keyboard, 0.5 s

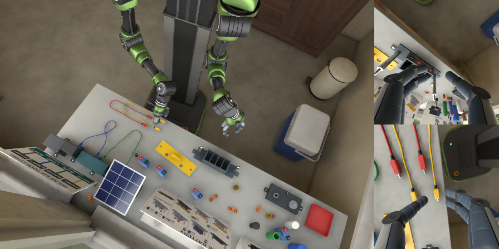R -38 1368 556, 5 100 -4, 52 0 85, 33, tips 0 -26 145, 12 25 146, -12 25 146. L 323 1234 438, 8 97 -25, 98 -3 17, 34, tips 0 26 146, 12 -25 147, -12 -25 147. Base. Camera 2175, 7 93 35, 100 -8 0

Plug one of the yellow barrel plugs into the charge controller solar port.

R> f1
